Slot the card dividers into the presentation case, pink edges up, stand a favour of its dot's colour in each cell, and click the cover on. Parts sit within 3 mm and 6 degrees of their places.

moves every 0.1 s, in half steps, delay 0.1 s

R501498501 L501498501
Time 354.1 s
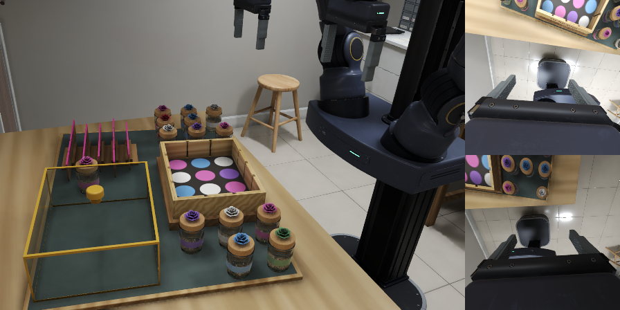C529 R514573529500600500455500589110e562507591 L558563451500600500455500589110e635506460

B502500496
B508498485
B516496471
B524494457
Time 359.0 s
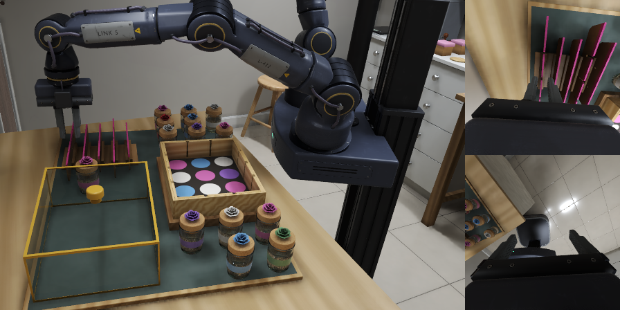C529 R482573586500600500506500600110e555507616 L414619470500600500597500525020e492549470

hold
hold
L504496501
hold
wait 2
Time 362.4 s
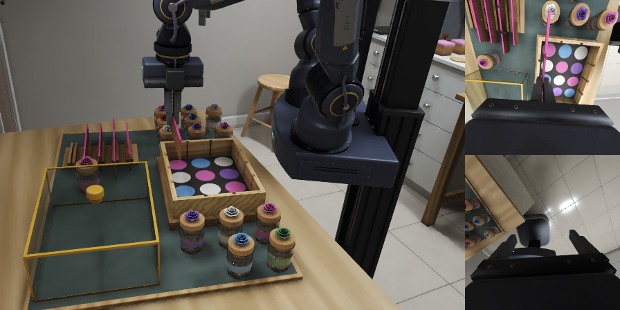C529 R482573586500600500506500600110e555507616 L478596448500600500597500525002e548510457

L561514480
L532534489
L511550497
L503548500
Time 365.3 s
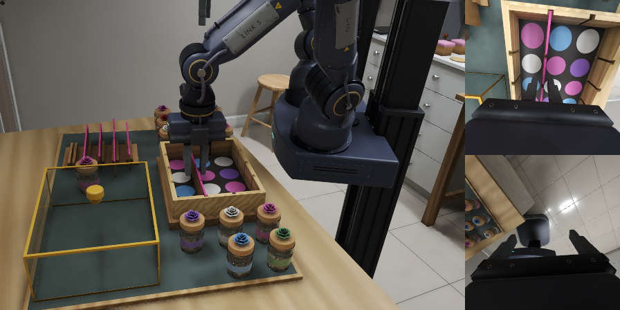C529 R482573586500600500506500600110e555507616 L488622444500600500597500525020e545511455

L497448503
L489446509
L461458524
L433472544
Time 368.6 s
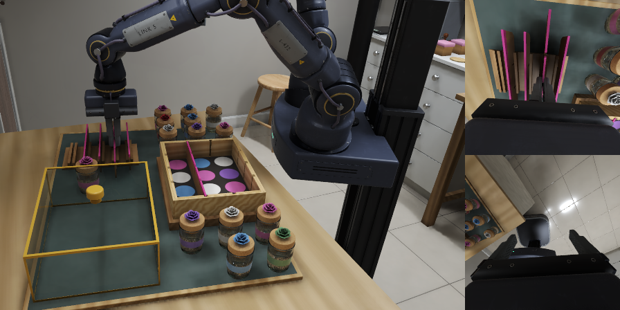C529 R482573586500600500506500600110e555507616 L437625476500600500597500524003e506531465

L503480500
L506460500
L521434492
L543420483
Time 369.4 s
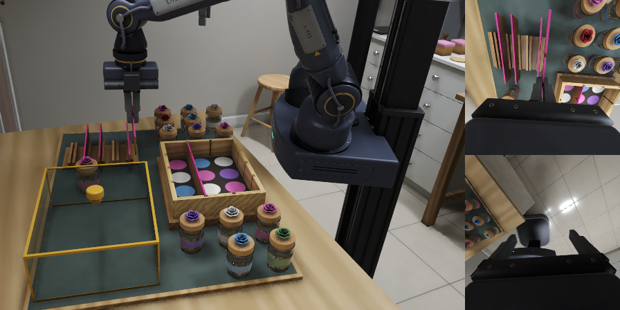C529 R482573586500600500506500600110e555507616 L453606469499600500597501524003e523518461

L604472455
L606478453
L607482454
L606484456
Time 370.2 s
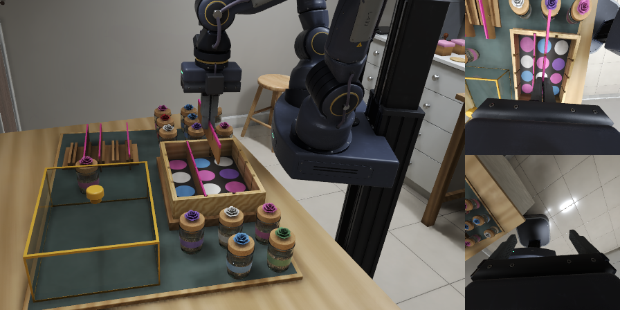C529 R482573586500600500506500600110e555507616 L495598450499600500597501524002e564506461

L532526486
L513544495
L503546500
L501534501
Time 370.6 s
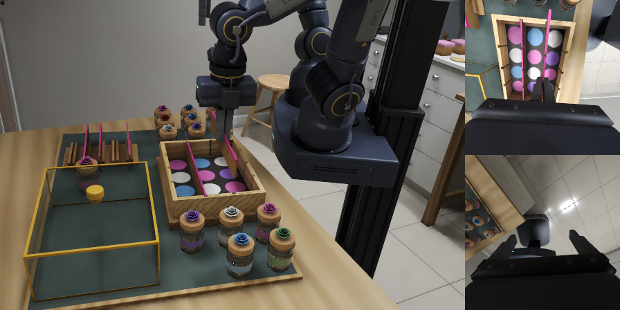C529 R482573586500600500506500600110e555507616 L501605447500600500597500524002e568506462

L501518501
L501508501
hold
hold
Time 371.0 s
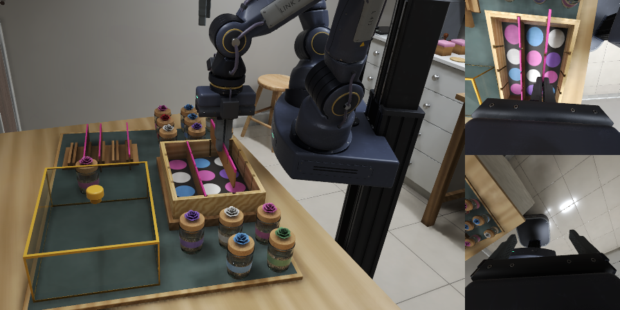C529 R482573586500600500506500600110e555507616 L501609447500600500597500524002e565506461

hold
L503506500
L504514498
L504520498
L503526500
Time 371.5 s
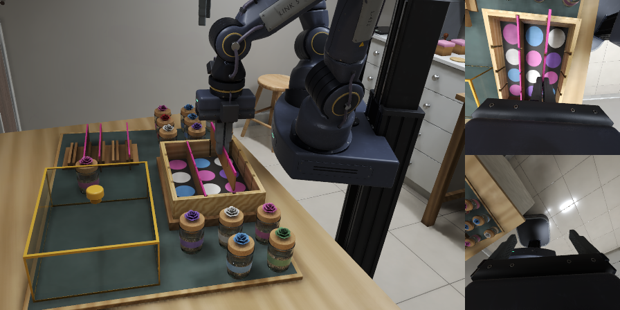C529 R482573586500600500506500600110e555507616 L501611447500600500597500524002e564506461

L503538500
L503548500
L501542501
L501526501500500500518
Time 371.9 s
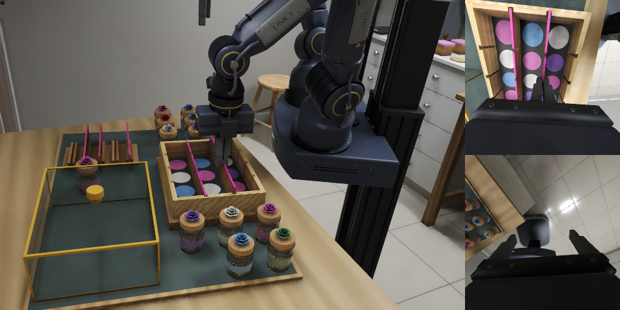C529 R482573586500600500506500600110e555507616 L501619447500600500597500524002e558507459

L501512501
hold
hold
hold
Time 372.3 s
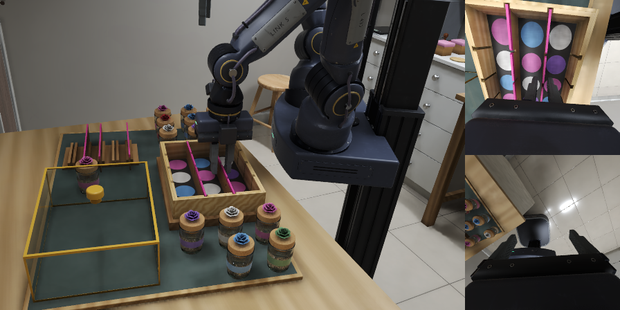C529 R482573586500600500506500600110e555507616 L501622447500600500597500524020e555508458

hold
hold
hold
hold
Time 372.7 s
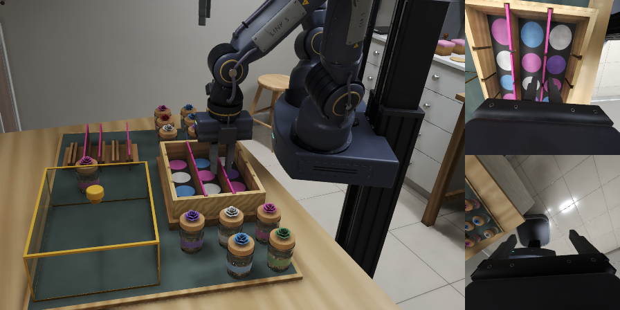C529 R482573586500600500506500600110e555507616 L501622447500600500597500524020e555508458

hold
L503496500
L503482500
L501464501
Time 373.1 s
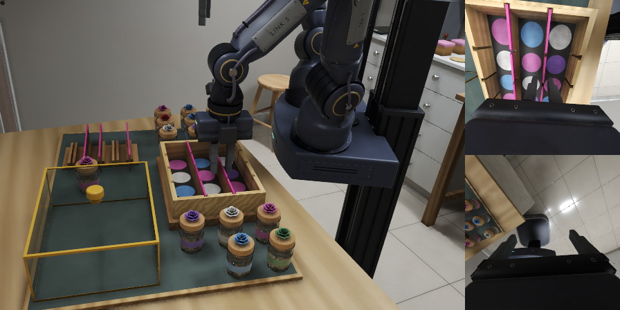C529 R482573586500600500506500600110e555507616 L501621447500600501597500524020e556508458

L497452503499500501500
L487450505
L458462513
L427474523
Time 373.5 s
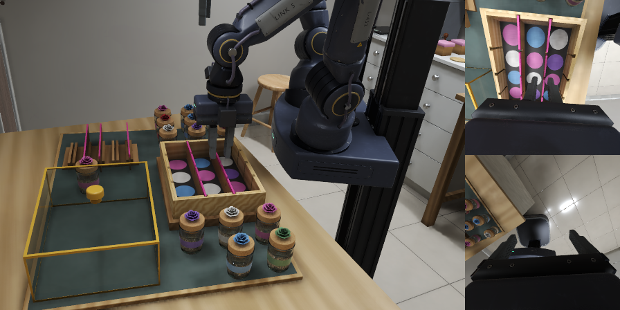C529 R483573586500600500506500600110e555507616 L499612448499600500597501524020e561507460

L404486531
L398492534
L394496536
L395496534
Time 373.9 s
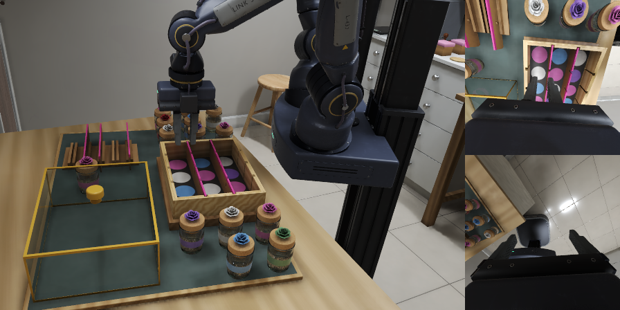C529 R482573586500600500506500600110e555507616 L478609454500600500597500524020e548509458

L395498534
L391500536
L391502536
L395502534
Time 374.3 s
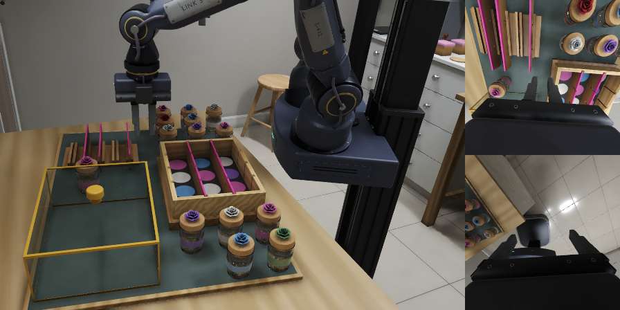C529 R482573586500600500506500600110e555507616 L456609462500600500597500524020e529516459

L392502534
L394504533
L402506532
L416510526
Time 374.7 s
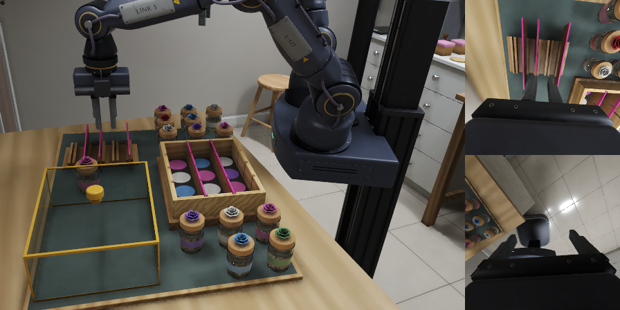C529 R482573586500600500506500600110e555507616 L433610469500600500597500524020e510527464

L443516518
L469524510
L489526503
L499526501
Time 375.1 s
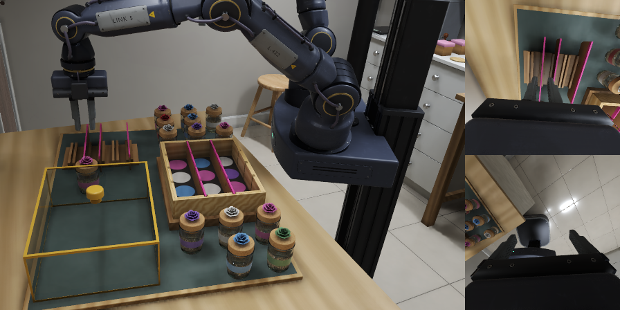C529 R482573586500600500506500600110e555507616 L422615473500600500597500524020e499538469

L503518500
L503510500
L501502499
hold
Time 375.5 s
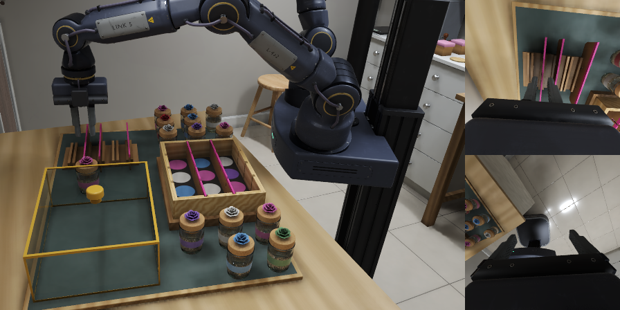C529 R482573586500600500506500600110e555507616 L422618473500600500597500524020e498539468

hold
hold
L501508499
L503518497
L504526496
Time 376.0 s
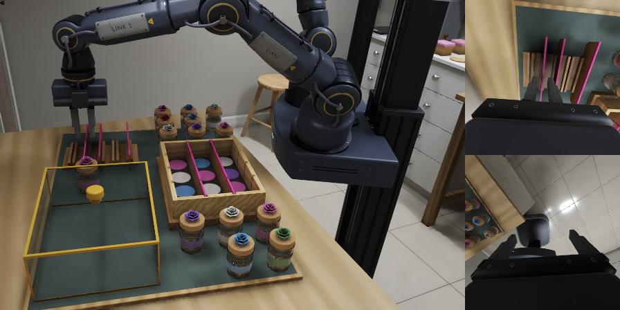C529 R482573586500600500506500600110e555507616 L422620473500600500597500524020e498540468

L504526498501500499489
L503518500
L501512501
hold
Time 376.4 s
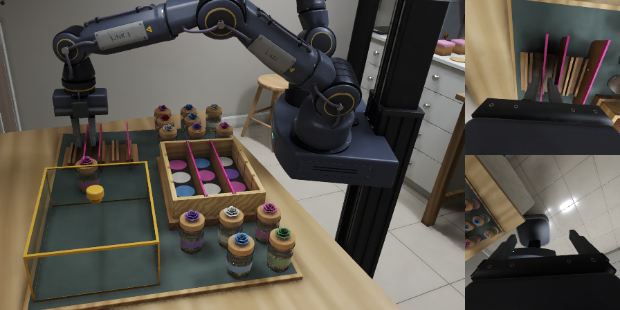C529 R482573586500600500506500600110e555507616 L422625472500600501597500524020e497542468

hold
hold
L501498501499500501491
hold
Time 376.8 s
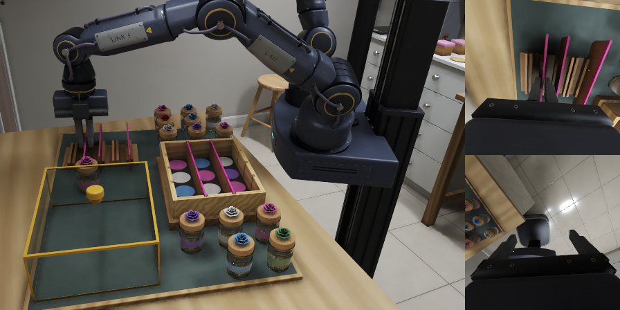C529 R482573586500600500506500600110e555507616 L422625472500600500597500524003e496542468

hold
hold
L503488500
L503472500
L507452498500498500500
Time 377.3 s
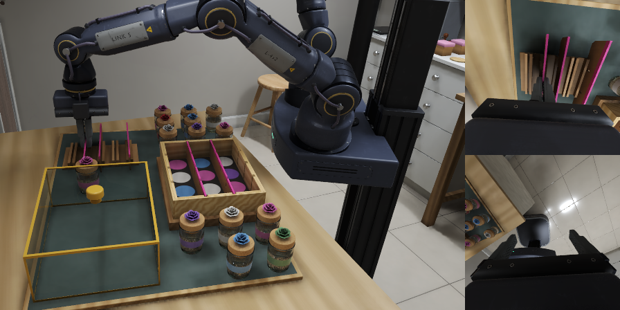C529 R482573586500600500506500600110e555507616 L422625472500600500597500524002e497541468

L517438494500492500500
L533436484500482500500
L551448474500470500500
L565462468501464499500
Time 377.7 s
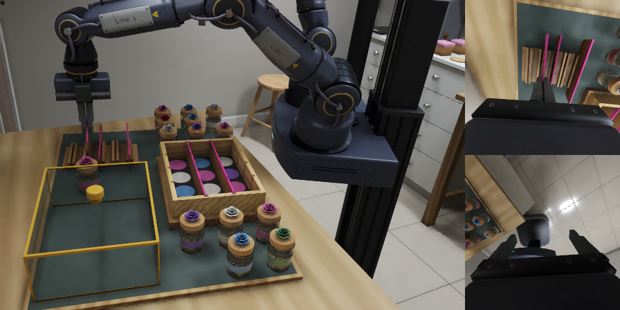C529 R482573586500600500506500600110e555507616 L425613471500600500595501531002e502535467

L569470466501460499500
L569476466500460500500
L568480467499462499500
L568480467500462497500
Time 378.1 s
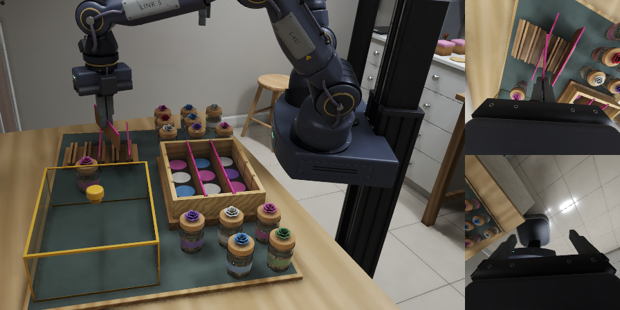C529 R482573586500600500506500600110e555507616 L439607463500600500583500556002e514524463

L568482467500462500500
L567484466500460500500
L568484467500460500500
L568486467500462500500
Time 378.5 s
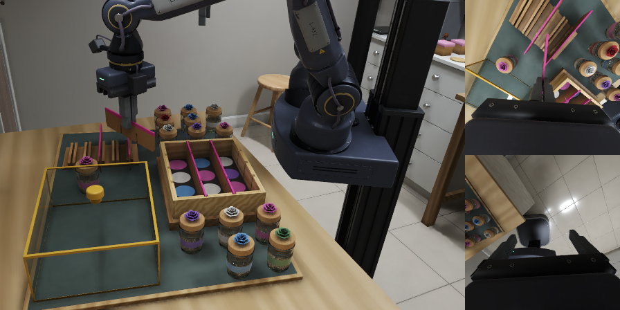C529 R482573586500600500506500600110e555507616 L453603456500600500563500577002e526516461

L568486467500462500500
L567488466501462499500
L567488466501462499500
L569488466500460500500
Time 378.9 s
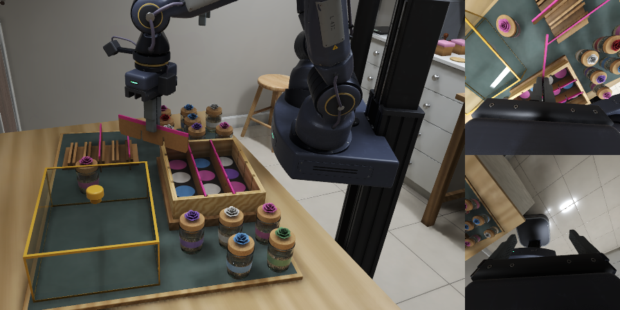C529 R482573586500600500506500600110e555507616 L467601449500600500539500592002e538511460

L569488466499460499500
L568490467499460499500
L567492466500462500500
L568492467500462500500
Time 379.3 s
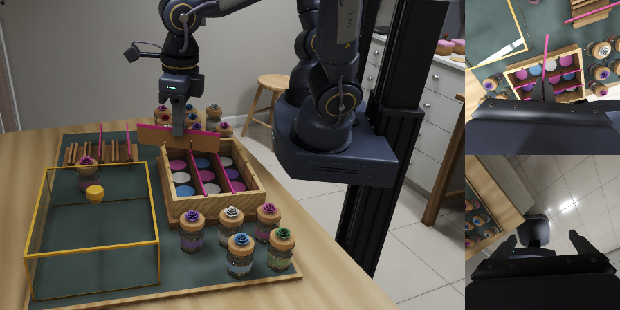C529 R482573586500600500506500600110e555507616 L481599441500600500511500599002e550508460

L568494467500462500500
L558498472500466500500
L546502477500474500500
L532516486501482499500
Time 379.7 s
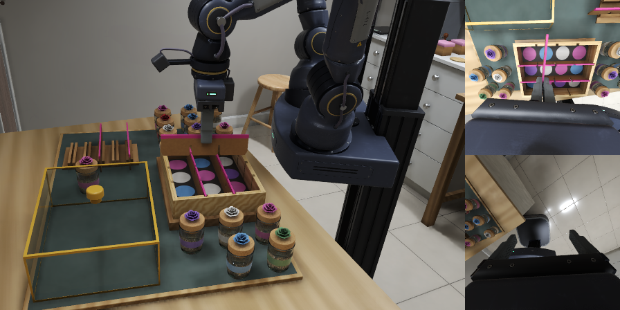C529 R482573586500600500506500600110e555507616 L494598434499600500484500599002e561507460

L517538494
L506548500
L501538501
L503526500
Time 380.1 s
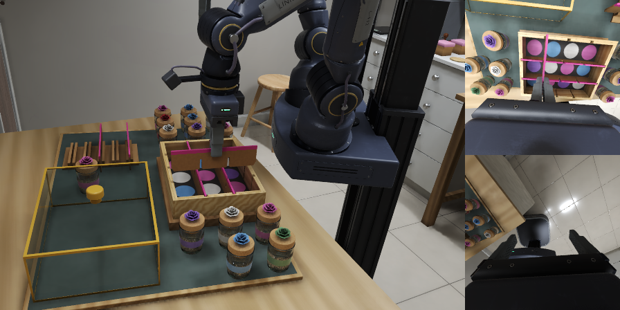C529 R482573586500600500506500600110e555507616 L498605432500600501476499597002e560507460

L503514500499500501500
hold
hold
hold
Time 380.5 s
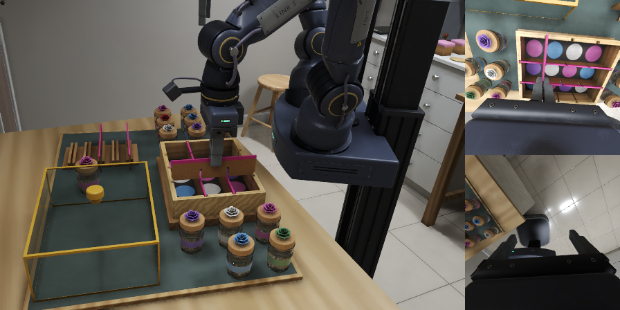C529 R482573586500600500506500600110e555507616 L498609432500600500476500597002e558507460

L503506503
L503514503
L503520503
L503524503499500499500
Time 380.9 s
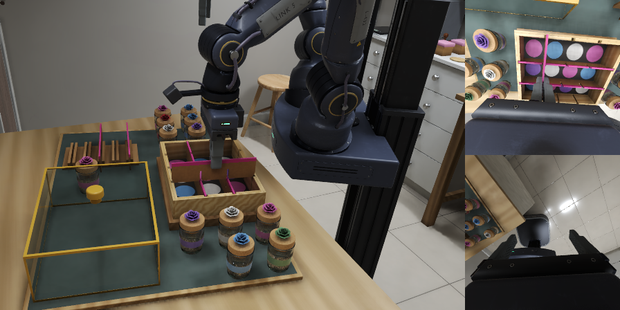C529 R482573586500600500506500600110e555507616 L498611433500600500476500597002e557507460

L503538500
L503548500
L501542501
L503528500500498500518
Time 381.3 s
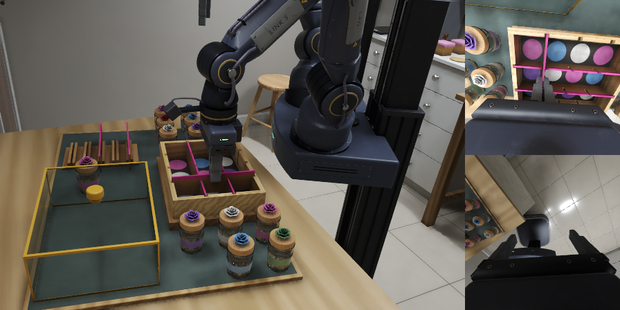C529 R482573586500600500506500600110e555507616 L498619433501600500476500597002e552508458

L503512500
hold
hold
hold
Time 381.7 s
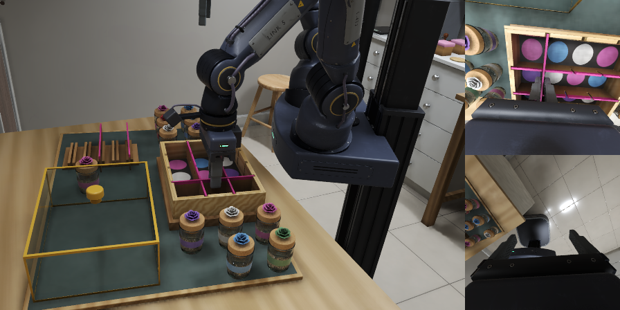C529 R482573586500600500506500600110e555507616 L498622433501600500475500597014e549509458

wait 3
L501498501
hold
hold
L501482501
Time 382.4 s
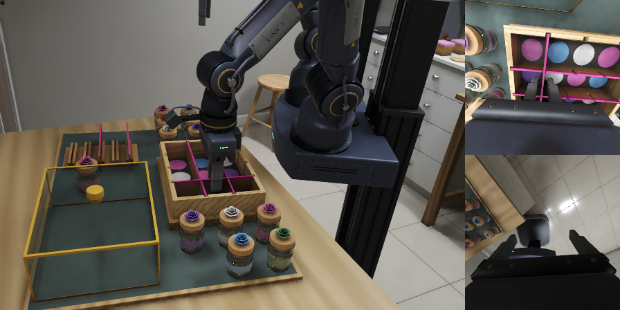C529 R482573586500600500506500600110e555507616 L498622433501600500475500597020e549509458

L501464501
L497454503499504501500
L492456506500508500500
L477470517500516500500
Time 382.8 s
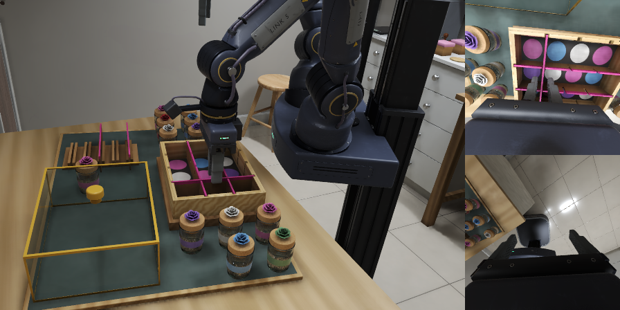C529 R482573586500600500506500600110e555507616 L498616433500600500476501597020e553508459

L459484527500526500500
L448492533500536500500
L443496535500538500500
L442500536501538501500
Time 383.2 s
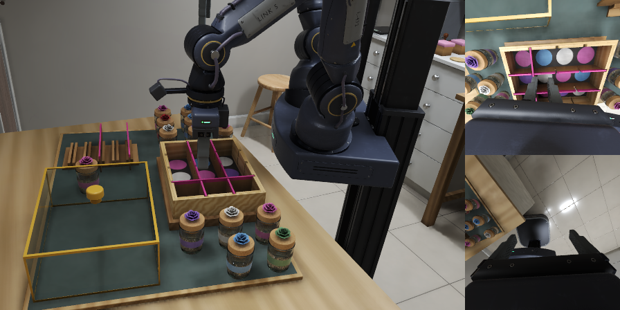C529 R482573586500600500506500600110e555507616 L490612438500600500493501600020e551508459

L444500538501540501500
L445500536500540500500
L442500536500538500500
L441500538500538500500
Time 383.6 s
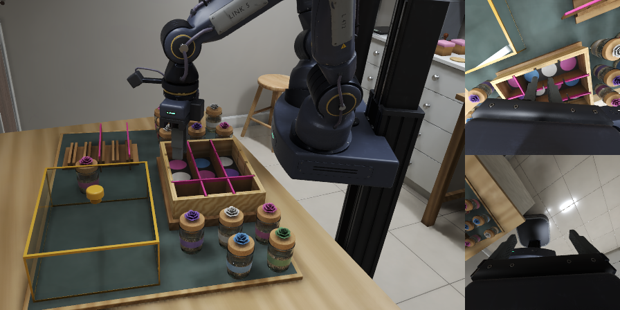C529 R482573586500600500506500600110e555507616 L478612445500600500522500598020e542510459

L442500536499538501500
L443500535500538503500
L443500535501538501500
L443500535500538500500
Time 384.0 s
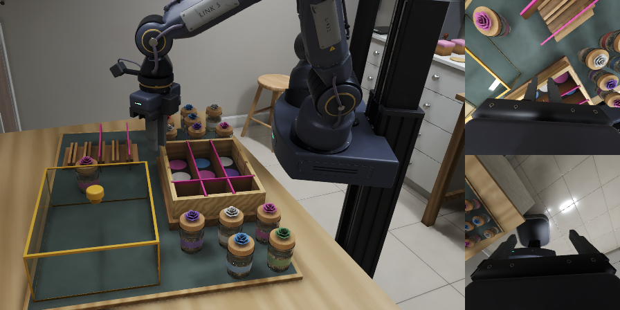C529 R482573586500600500506500600110e555507616 L465612453500600500549500587020e532514460

L442500536500540500500
L444498538500540500500
L445498536499538501500
L443500535500538503500
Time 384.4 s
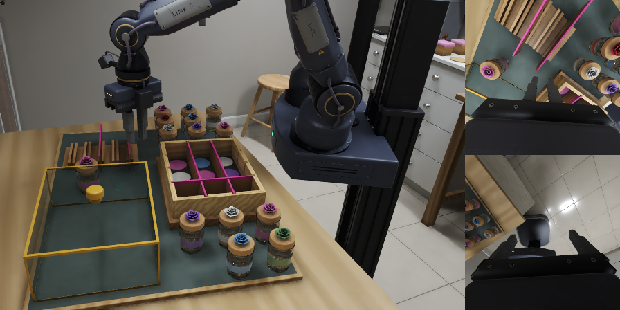C529 R482573586500600500506500600110e555507616 L453612461501600500572500570020e522519461

L442500536501538501500
L442500536500538500500
L445500533500536500500
L449500532500534500500
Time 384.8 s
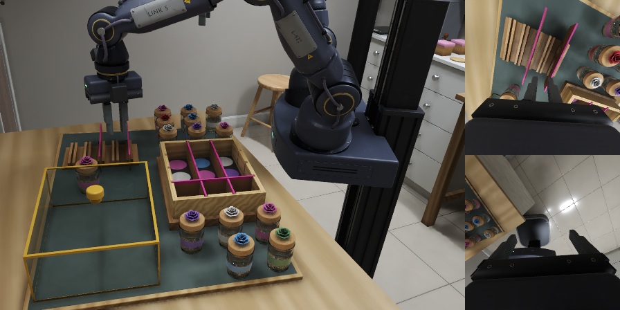C529 R482573586500600500506500600110e555507616 L440613468500600500588500547020e513525464

L455502529499532501500
L468508523500524503500
L484514512501512501500
L493520505
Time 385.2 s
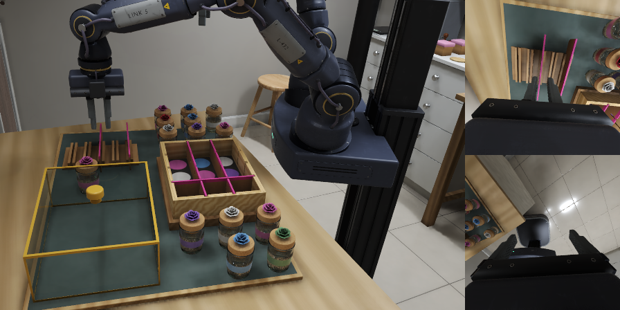C529 R482573586500600500506500600110e555507616 L430614474500600500596500526020e505531467

L499522501500502500500
L503518500
L503510500
hold
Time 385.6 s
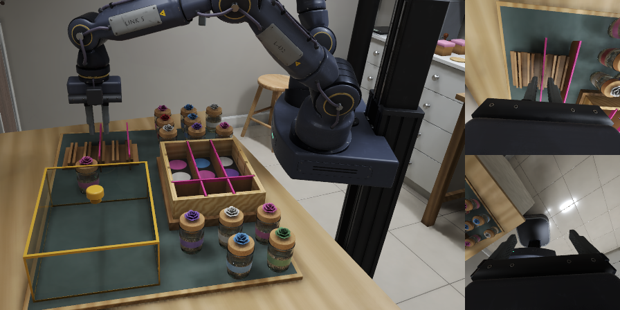C529 R482573586500600500506500600110e555507616 L429618475500600500597500524020e503533467

hold
hold
L504508498
L504518496
L504526496500498500500
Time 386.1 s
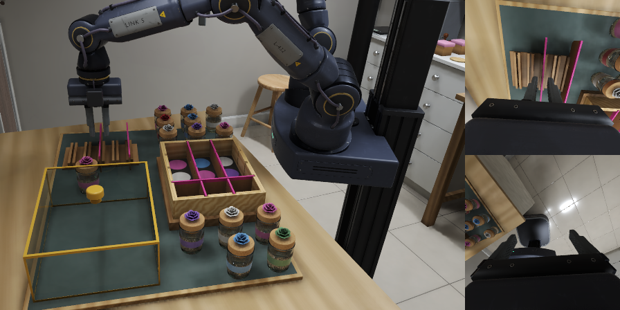C529 R482573586500600500506500600110e555507616 L429619475500600500597500524020e503534467

L501526499499498501490
L501520501
L501512501
hold
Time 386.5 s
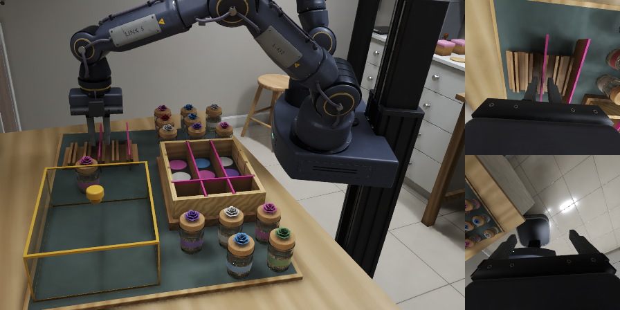C529 R482573586500600500506500600110e555507616 L430625474500600500597500525020e502535466

L503500500
L503498500500500500490
hold
L501496501
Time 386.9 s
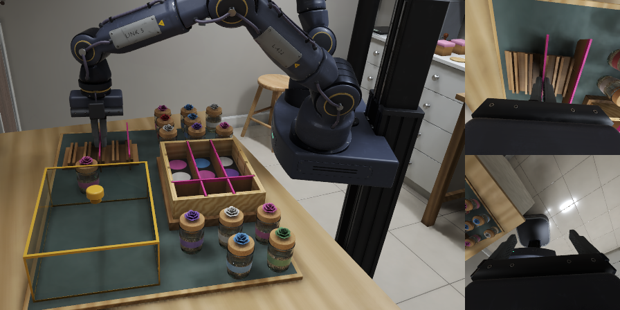C529 R482573586500600500506500600110e555507616 L430625474500600500597500525003e501535466

L501480501
L503464500
L511448497500494500500
L524444492500486500500
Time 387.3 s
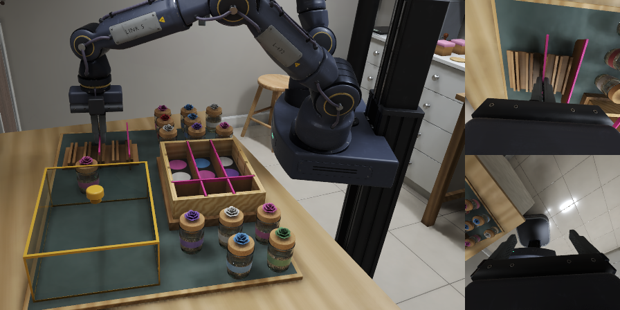C529 R482573586500600500506500600110e555507616 L430622474500600500597500525002e503534466

L539452484500474500500
L553462478500466500500
L557472476500462500500
L559476478500462500500
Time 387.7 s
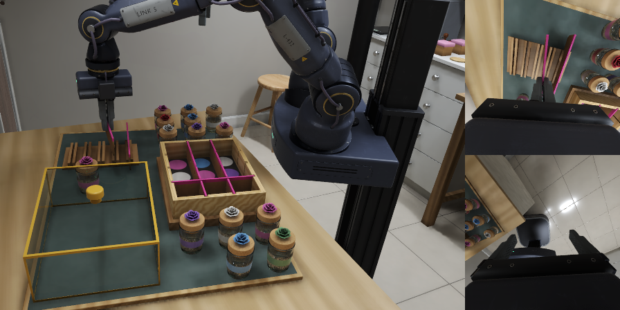C529 R482573586500600500506500600110e555507616 L437612471500600499591501541002e511526465

L559480478501462499500
L559482478501460499500
L558484475500460500500
L557484476500462500500
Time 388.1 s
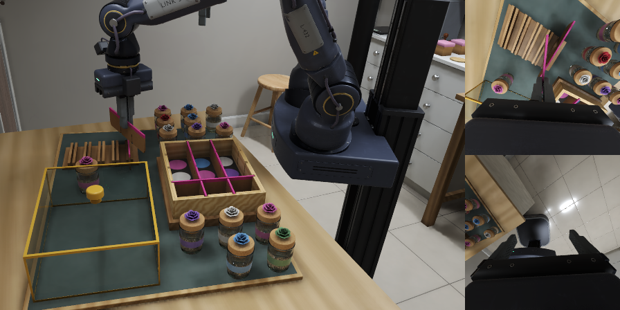C529 R482573586500600500506500600110e555507616 L449608466500600500576500565002e521519463

L560484476500460500500
L559486478500462500500
L557488476500462500500
L557488476501462499500
